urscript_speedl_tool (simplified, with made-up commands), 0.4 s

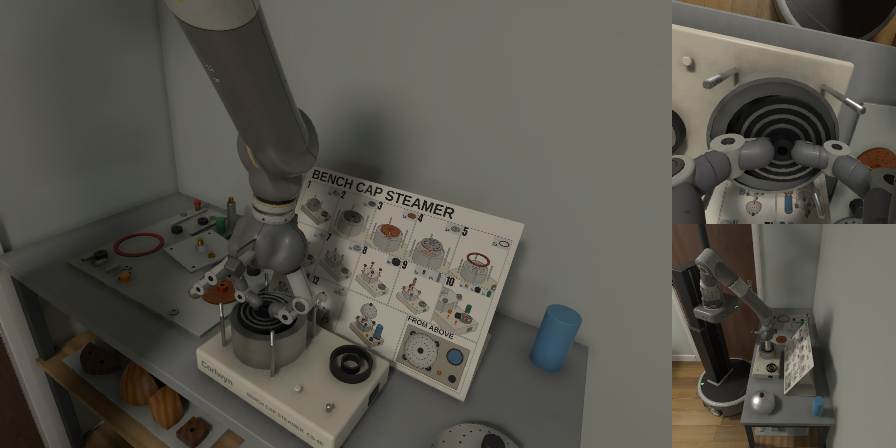R -86 429 522, -8 100 3, -90 -8 42, 14, tips 0 -21 156, 30 114 166, 0 16 158, -30 114 166. Base. Camera 1342, 3 45 89, 100 -7 0

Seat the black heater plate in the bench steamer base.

speedl(in_tool([0.000, 0.002, -0.025, 0.00, 0.00, 0.00]), a=5)
rq_move(255)
set_thumb([0.000, 0.000, 0.000])
set_index([0.000, -0.004, 0.002])
set_middle([0.000, -0.002, -0.001])
set_ring([0.000, -0.015, 0.009])
set_base([0.000, 0.000, 0.000])
